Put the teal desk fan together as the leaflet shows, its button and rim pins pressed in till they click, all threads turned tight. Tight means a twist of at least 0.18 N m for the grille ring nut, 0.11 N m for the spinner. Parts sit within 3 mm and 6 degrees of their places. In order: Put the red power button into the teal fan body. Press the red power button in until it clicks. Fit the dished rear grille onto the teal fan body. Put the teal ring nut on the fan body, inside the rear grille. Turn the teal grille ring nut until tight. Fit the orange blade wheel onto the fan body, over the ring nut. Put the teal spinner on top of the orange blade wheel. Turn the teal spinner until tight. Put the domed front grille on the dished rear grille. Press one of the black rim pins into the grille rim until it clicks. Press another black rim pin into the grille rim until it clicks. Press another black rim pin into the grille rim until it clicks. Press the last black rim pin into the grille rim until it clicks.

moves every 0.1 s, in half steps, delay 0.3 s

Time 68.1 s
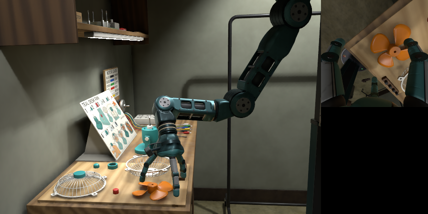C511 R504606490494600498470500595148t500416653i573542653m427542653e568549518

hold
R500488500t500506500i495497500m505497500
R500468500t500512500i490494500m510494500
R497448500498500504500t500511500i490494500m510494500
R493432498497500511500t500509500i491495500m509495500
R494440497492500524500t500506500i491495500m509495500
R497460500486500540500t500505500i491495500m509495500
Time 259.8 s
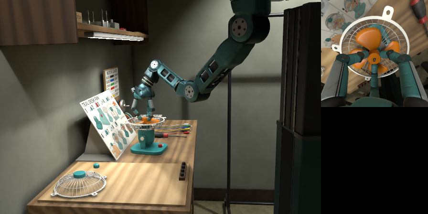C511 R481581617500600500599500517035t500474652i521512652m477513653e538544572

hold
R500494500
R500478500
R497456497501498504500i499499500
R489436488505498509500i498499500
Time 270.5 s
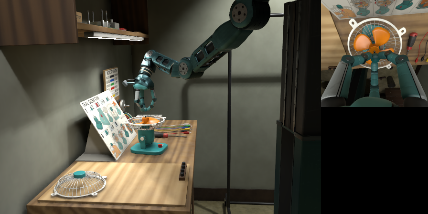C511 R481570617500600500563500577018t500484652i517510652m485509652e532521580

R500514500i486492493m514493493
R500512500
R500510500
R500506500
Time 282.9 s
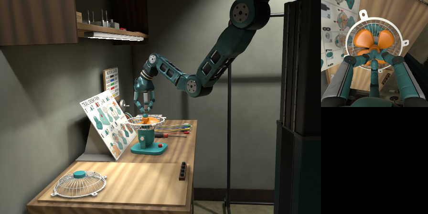C511 R481572617500600500594500466008t500488652i511506652m489506653e539538566

R501502504500422500500
R501502501499398501500
R500500500499388501500
R499498501500384500500
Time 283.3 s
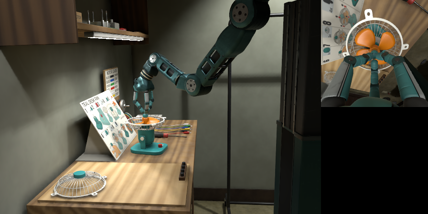C511 R481572618501600500598499483008t500487652i511506652m489506653e539537568

R499498501500382500500
R499500501499392501500
R499510499499434501500
R500518497500488500500
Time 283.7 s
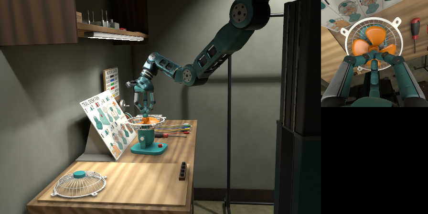C511 R481573618501600500580499560009t500487652i511506652m489506653e535527577

R500516500501546499500
R501510501500592500500
R500510500500614500500
R500510500500618500500
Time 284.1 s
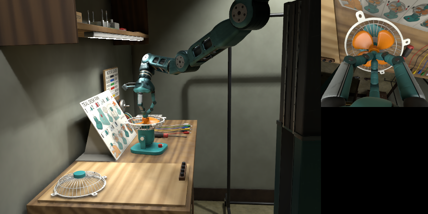C511 R481574618500600500542500591009t500488652i511506652m489507653e530515582

R500510500500620500500
R499510501500618500500
R499510501501620501500
R499508501501612501500
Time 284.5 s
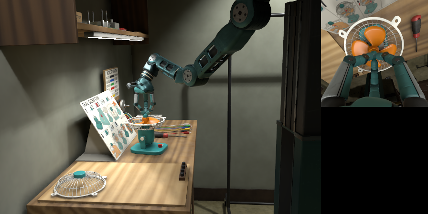C511 R481574618501600500588499547009t500487652i511506652m489506652e537531574

R499498501501568501500m501499500
R497490503501516501500
R499490501500458500500
R500494500501410499500
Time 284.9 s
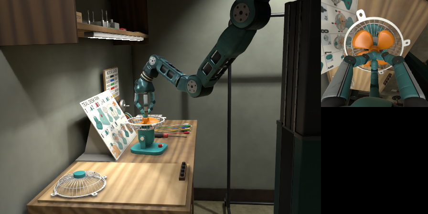C511 R481574617500600499589500454009t500488652i511506652m488507653e539539565

R500498500501390501500
R501498501499384501500
R500498503500384500500
R497500503501384501500
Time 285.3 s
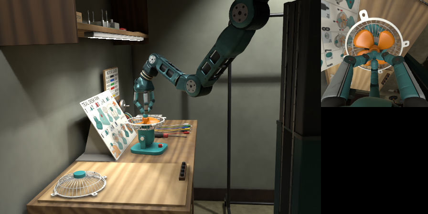C511 R481573618501600500597499477009t500487652i511506652m489506653e539537567

R499500501499384501500
R500500500499392501500
R499508499499434501500
R500518497500486500500
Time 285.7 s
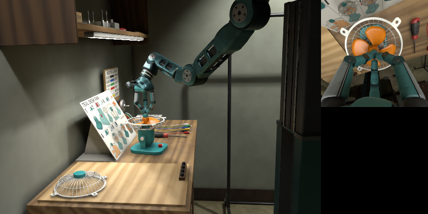C511 R481573618500600501580499560008t500487652i511506652m489506653e535527577

R500516500501544499500
R500510500501588499500
R500510500500610500500
R500510500499618501500
